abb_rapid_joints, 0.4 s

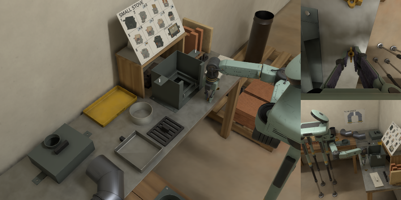R joints 83 91 -94 103 -90 86 102, 657 -264 25, 0 0 -100, -99 -15 0, 16. Torso joints 614. Base. Camera 67 883 1266, 48 -52 -71, -76 -65 -4
MoveAbsJ [82.8,90.8,-93.8,102.7,-90.2,86.0,101.5], vmax, fine, tool0;
g_MoveTo 15.6;
Set_torso [613.9];
Set_base [0.0,0.0,0.0];

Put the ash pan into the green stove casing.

MoveAbsJ [81.8,91.8,-92.1,105.0,-88.9,87.3,104.8], vmax, fine, tool0;
g_MoveTo 9.1;
Set_base [-0.2,0.0,0.0];
